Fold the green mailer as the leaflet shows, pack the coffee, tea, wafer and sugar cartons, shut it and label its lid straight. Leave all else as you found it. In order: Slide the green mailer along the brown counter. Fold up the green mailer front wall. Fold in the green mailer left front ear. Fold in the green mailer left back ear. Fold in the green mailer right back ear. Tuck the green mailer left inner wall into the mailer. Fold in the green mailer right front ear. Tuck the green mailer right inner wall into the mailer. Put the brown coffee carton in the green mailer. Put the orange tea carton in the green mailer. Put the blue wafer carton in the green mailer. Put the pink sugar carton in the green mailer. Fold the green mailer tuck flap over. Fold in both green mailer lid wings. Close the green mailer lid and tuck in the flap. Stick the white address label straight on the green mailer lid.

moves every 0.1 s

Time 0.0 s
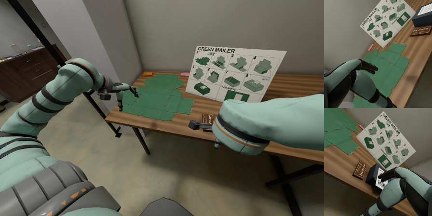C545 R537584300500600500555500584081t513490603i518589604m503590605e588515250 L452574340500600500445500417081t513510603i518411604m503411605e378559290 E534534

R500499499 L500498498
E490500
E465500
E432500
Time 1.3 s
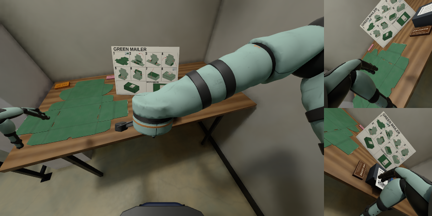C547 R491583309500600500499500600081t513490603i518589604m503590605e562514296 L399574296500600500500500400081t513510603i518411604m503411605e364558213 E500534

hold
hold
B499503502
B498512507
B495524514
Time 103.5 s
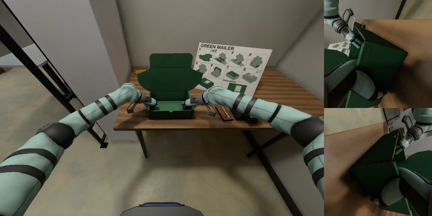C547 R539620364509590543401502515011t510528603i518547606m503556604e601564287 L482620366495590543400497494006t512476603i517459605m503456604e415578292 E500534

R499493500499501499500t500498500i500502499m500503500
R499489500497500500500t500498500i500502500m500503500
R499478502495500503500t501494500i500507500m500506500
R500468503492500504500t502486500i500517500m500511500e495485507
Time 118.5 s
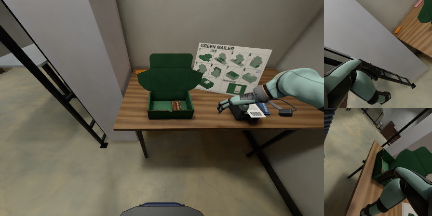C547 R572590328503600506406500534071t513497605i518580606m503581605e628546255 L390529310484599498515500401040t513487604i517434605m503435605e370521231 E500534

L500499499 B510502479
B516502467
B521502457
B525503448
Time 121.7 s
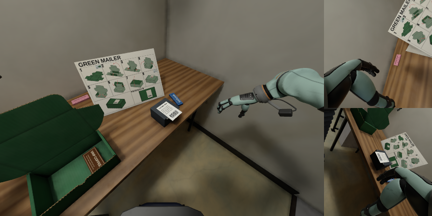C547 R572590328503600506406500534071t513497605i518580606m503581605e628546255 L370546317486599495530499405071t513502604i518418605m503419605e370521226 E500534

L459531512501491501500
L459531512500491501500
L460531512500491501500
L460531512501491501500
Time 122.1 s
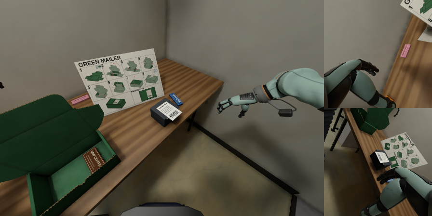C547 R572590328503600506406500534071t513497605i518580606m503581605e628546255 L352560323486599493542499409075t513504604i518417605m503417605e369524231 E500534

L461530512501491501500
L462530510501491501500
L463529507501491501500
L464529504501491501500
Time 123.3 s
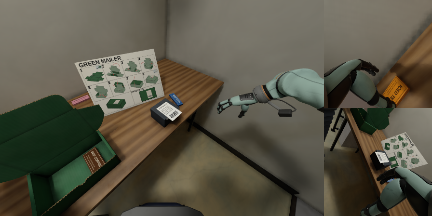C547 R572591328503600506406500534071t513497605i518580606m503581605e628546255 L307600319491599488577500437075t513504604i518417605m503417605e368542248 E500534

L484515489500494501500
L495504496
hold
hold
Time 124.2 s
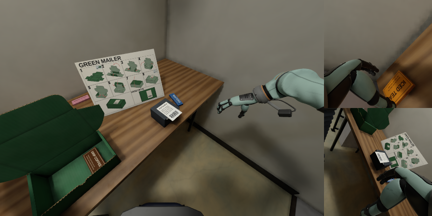C547 R573591328503600506406501534071t513497605i518580606m503581605e628546255 L303605317490599488581500441075t513504604i518417605m503417605e368545249 E500534

hold
hold
L500512500
L499526501
L499531501
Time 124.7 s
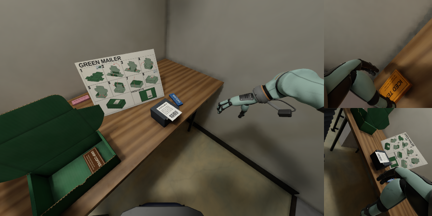C547 R572591328503600506406500534071t513497605i518580606m503581605e628546255 L303611318491599488581500441075t513504604i518417605m503417605e369549251 E500534

L500529499
L500522498
L500514498500500500500
L501506499
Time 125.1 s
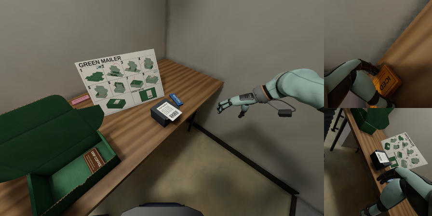C547 R573591328503600506406501534071t513497605i518580606m503581605e628546255 L303622318491599488581500441075t513504604i518417605m503417605e370555254 E500534

hold
hold
Lt500496500i500504500m500503500
Lt500493500i500506500m500506500
hold
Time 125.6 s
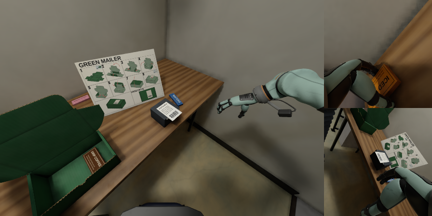C547 R572591328503600506406501534071t513497605i518580606m503581605e628546255 L303622318491599487581500441066t513500604i517421605m503421605e370556254 E500534

Lt500494500i500506500m500505500
Lt500494500i500506500m500505500
Lt500493500i500506500m500505500
Li500506500m500505500
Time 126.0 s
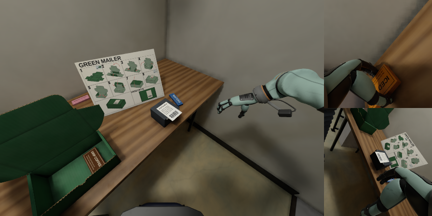C547 R572591328503600506406501534071t513497605i518580606m503581605e628546255 L303622318491599488581500441054t513493604i517426605m503426605e370556254 E500534

Lt500495500i500506500m500505500
Lt499500500i500502500m500500501
Lt500493500i500505500m500501500
Lt500486499i500509500m500503499
Lt501480498i500512500m500506499
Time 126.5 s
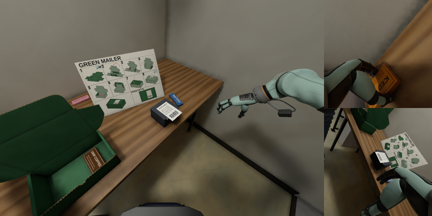C547 R572591328503600506406501534071t513497605i518580606m503581605e628546255 L303622318491599488581500441051t513491604i517428605m503427605e370556254 E500534

hold
Li500514499m500508499
hold
hold
L501492499t501482497
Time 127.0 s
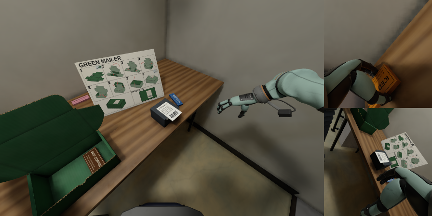C547 R572591328503600506406501534071t513497605i518580606m503581605e628546255 L303622318491599487581500441049t513490605i517429605m503428605e370556254 E500534

L501482499
L501471498
L503463499
L507460502500502500500
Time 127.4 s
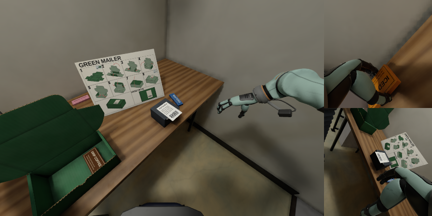C547 R573591328503600506406501534071t513497605i518580606m503581605e628546255 L303609318491599487580500440049t513490604i517429605m503428605e369549251 E500534

L513460505500504500500
L523462511500508500500
L531464515500511499500
L535464516500512499500
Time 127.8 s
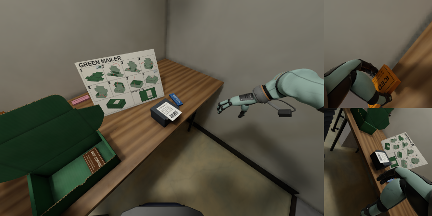C547 R573591328503600506406501534071t513497605i518580606m503581605e628546255 L314594323489599489572500430049t513490604i517429605m503428605e368540247 E500534

L537464515500512500500
L538464512501512500500
L538464507501512499500
L538465501500511499500
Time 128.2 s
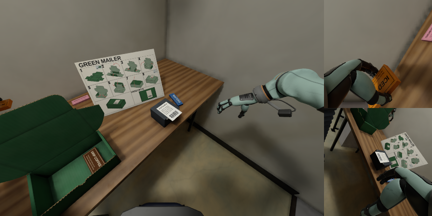C547 R572591328503600506406501534071t513497605i518580606m503581605e628546255 L330579328487599492558501419049t513490604i517429605m503428605e368533241 E500534

L539465497500510499500
L540466492500509499500
L541466488499509499500
L541466487499509499500
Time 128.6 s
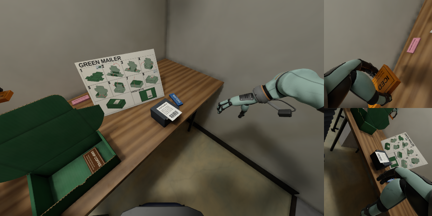C547 R572591328503600506406501534071t513497605i518580606m503581605e628546255 L347564325485599493546501411049t513490604i517429605m503428605e369526234 E500534

L541467486500509499500
L541467486500509499500
L540466486499509498500e501498493
L540467486499509498500e500501497
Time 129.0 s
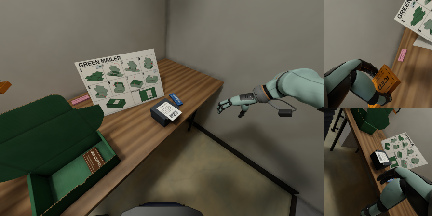C547 R572591328503600506406501534071t513497605i518580606m503581605e628546255 L365550319485599495534501406049t513490604i517429605m503428605e370521227 E500534

L540467486500509499500
L540466486500509499500
L541466486499509499500
L541466486499509499500
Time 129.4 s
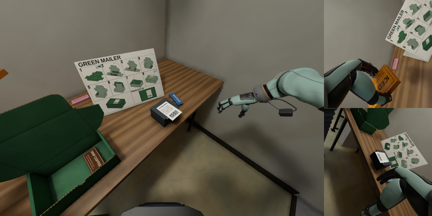C547 R572590328503600506406501534071t513497605i518580606m503581605e628546255 L382536313484599497521501402049t513490604i517429605m503428605e370521227 E500534

L538469487500508499500
L524481491500505499500
hold
L501498499
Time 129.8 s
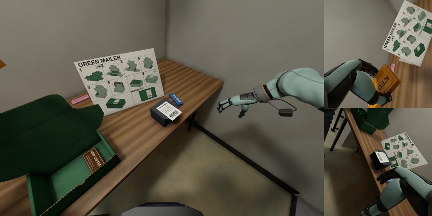C547 R572590328503600506406500534071t513497605i518580606m503581605e628546255 L390529310485599498516501401049t513490604i517429605m503428605e370521230 E500534

hold
hold
B500498506
B499494516
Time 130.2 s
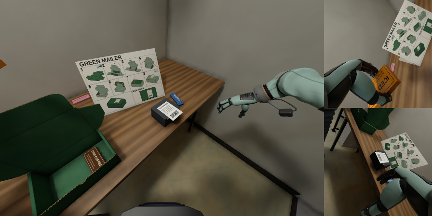C547 R573590328503600506406501534071t513497605i518580606m503581605e628546254 L391529310485599498515500401049t513490604i517429605m503428605e370521232 E500534

B497490527
B496486537
Lt502481497 B496483547
B496480557
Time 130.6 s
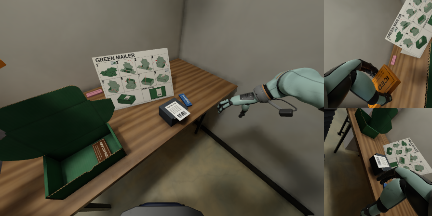C547 R572590328503600506406500534071t513497605i518580606m503581605e628546253 L391529310485599498515501401049t513490604i517429605m503428605e370521234 E500534

B495477564
B495474570
B495473574
B494472576
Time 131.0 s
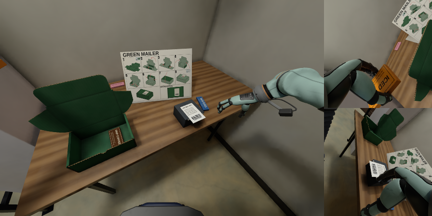C547 R572590328503600506406501534071t513497605i518580606m503581605e628546252 L391529311485599498515500401049t514490604i517429605m503428605e369521235 E500534

L500498499 B494472578
B494472577
B494473574
B495474570
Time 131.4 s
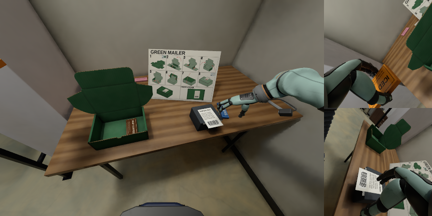C547 R572590328503600506406501534071t513497605i518580606m503581605e628546252 L390529311485599498515500401049t514490604i517429605m503428605e369521235 E500534

B495476565
B496479557
B496483549
B497486539
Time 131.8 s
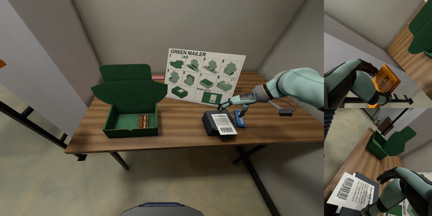C547 R572591328503600506406500534071t513497605i518580606m503581605e627546254 L390529311485599498515500401049t514490604i517429605m503428605e369521233 E500534

B498490528
B498494517
B499497507
hold
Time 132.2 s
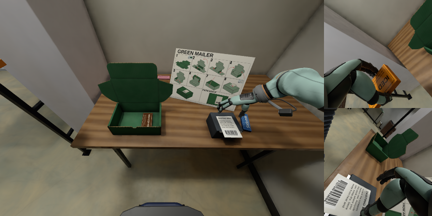C547 R572590328503600506406500534071t513497605i518580606m503581605e628546255 L390529311485599498515500401049t514490604i517429605m503428605e370521231 E500534

hold
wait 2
Lt500482497
hold
hold
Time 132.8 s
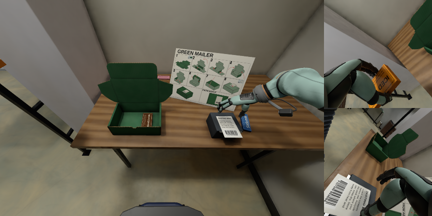C547 R572590328503600506406500534071t513497605i518580606m503581605e628546255 L390529311485599498515500401049t513490604i517429605m503428605e370521231 E500534

R523495506t500503500i500498500m500497500 L517512504500510500500
R546492512500499500500t500504500i500496500m500495500 L534525509500519500500
R553497513 L541529510500522500500
R551506513t500504500i500497500m500496500 L542529510500523500500
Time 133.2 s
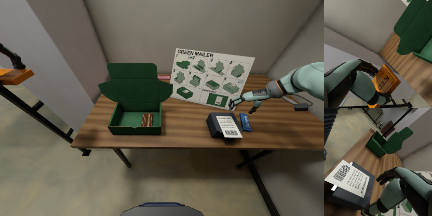C547 R588589332502600506406500533064t513501605i518577606m503577605e628546254 L402538314484599501493500400049t513491604i517429605m503428605e370522233 E500534

R547516512500499500500i500499500m500499500 L540530510500523500500
R543525511t500517499i500490500m500494499 L539530511500523499500
R541531510t500502500i500499500m500499500 L540530511500523499500
R537530509501499499500t500517499i500489500m500494500 L540530510501523499500
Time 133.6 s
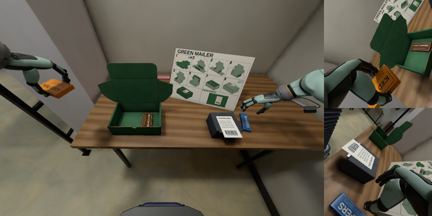C547 R607599338501600506405499532049t513511605i518571606m503573605e627553258 L420552320485599506460500408049t513491604i517429605m503428605e370526241 E500534

R523519505t500493500i500504500m500502501 L540530510501523499500
Rm500502500 L540529510500523499500
L540529510500523500500
L539530510501523500500e511523536
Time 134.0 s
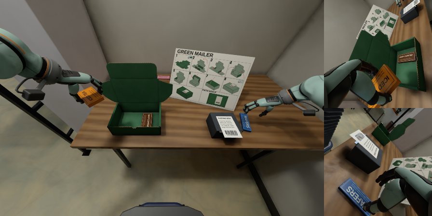C547 R613604339502600507405500531056t513506605i518574606m503574605e625556260 L437565325488599510431499428049t513491604i517429605m503428605e372535256 E500534

R499499499 L539530511501523499500e514527536
L540530511500523499500e518530537
L540530511500523500500
L539529510501523500500
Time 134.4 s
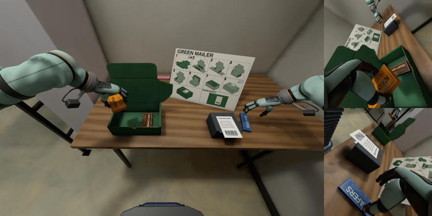C547 R613604339502600507405500531058t513504605i518575606m503575605e625556260 L455579330493599514410499455049t513491604i517429605m503428605e379546271 E500534

L539530510501523499500
L540530511500523499500
L539530511500523500500
L536528510501521500500
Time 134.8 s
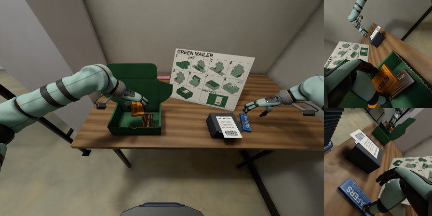C547 R613605339502600507405500531058t513504605i518575606m503575605e625556260 L472593335498599515401500489049t513491604i517429605m503428605e393559285 E500534

L523516505501513500500
L508504500
hold
L498499498501500499500
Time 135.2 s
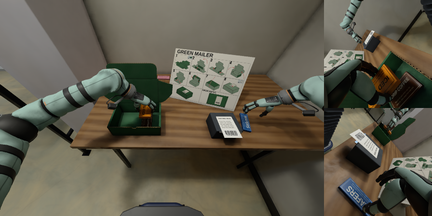C547 R613605339502600507405500531058t513504605i518575606m503575605e625556260 L478597337500599515400499500049t513491604i517429605m503428605e398563288 E500534

hold
hold
hold
hold
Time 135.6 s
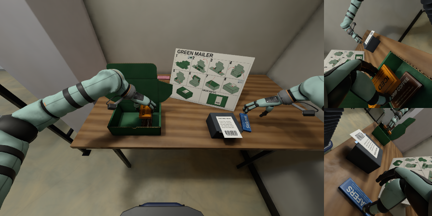C547 R613605339502600507405500531058t513504605i518575606m503575605e625556260 L478597337500599516400500500049t513491604i517429605m503428605e398563288 E500534

R499497499 L498498499
L497498499
R498497499
hold
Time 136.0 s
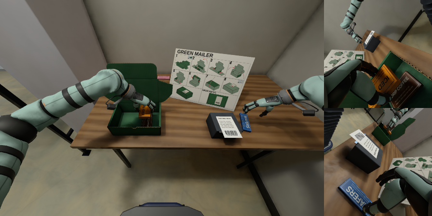C547 R613604339502600507405500531058t513504605i518575606m503575605e625556260 L478597337500599516400500500049t513491604i517429605m503428605e398563288 E500534

hold
hold
R499512498 L499504499
R499527497500501500500 L498511499
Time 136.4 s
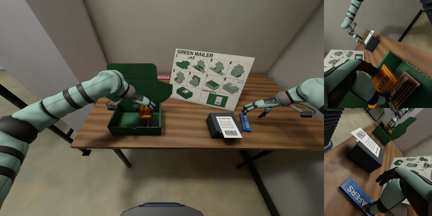C547 R613609339502600507405500531058t513504605i518575606m503575605e625557260 L478599337500599516400500500049t513491604i517429605m503428605e398564288 E500534

R499531498 L498520499
R499529498e496514505 L499527499
R499522499 L499529499
R499514499 L499528499
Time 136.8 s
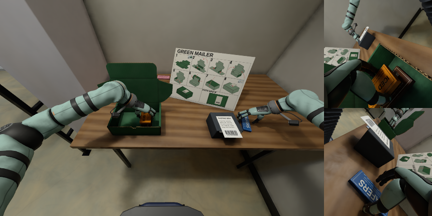C547 R613620339502600507405500532058t513504605i518575606m503575605e624563260 L477611337500599516400500500049t513491604i517429605m503428605e398570286 E500534

R499506498 L499522498
L499514498
L499506499
L499501499
